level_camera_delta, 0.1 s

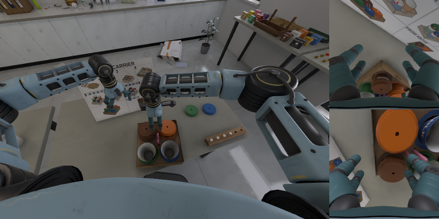R -44 484 268, 0 100 0, 13 0 -99, 86, tips 18 -51 131, 19 51 131, -19 51 131, -19 -52 131. L -235 480 364, 0 100 0, 63 0 77, 79, tips 19 48 131, 19 -47 131, -19 -48 131, -19 48 131. Base. Head 6 56. Camera 632, 0 83 55, 100 0 0

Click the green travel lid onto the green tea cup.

R562506540500494500501t500500500i500501500m500500500r500499500 L500500500500500500499t500500500i500499500m500499500r500500500 B500500500
